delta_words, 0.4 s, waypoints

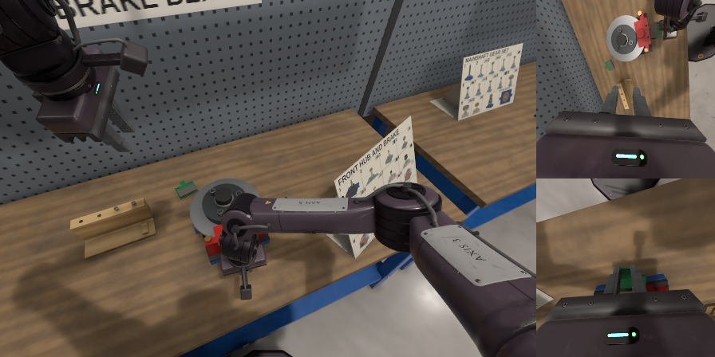R -64 710 252, -2 100 10, -97 1 -25, 18. L -232 268 309, 0 96 29, 2 29 -96, 26. Base. Head 0 50. Camera 788, 0 77 64, 100 0 0

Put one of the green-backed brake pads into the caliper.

R left 7 up 1 away 2 ccw 1 close 18 L right 0 B500500500
